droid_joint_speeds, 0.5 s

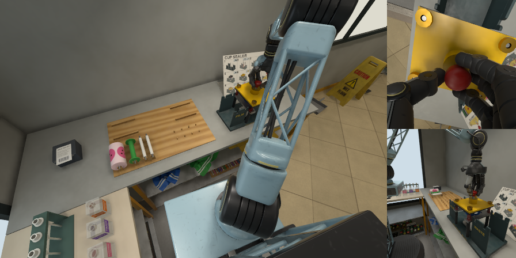R joints 39 36 1 86 -2 58 -55, 639 -460 271, -2 -1 -100, 95 32 -2, 32, tips 0 -20 173, 30 14 175, 0 35 180, -30 13 175. Torso joints 546. Base. Head -19 53. Camera 10 179 888, 57 -20 -80, -33 -94 0

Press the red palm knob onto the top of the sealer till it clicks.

[0.01, 0.02, 0.02, 0.00, 0.02, -0.02, -0.02, 0.77, 0.000, -0.030, 0.007, 0.000, 0.006, 0.000, 0.000, 0.044, 0.010, 0.000, 0.003, 0.000, 0.000, 0.000, 0.000, 0.000, 0.00, 0.00]
